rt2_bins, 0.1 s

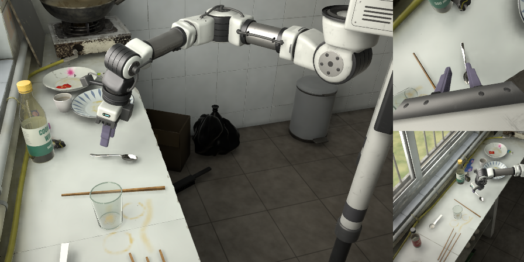R 730 301 83, 26 9 -96, 34 -94 0, 34. Camera 140 916 638, 40 -74 -54, -88 -48 1

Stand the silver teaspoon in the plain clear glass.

0 133 127 120 127 130 129 176
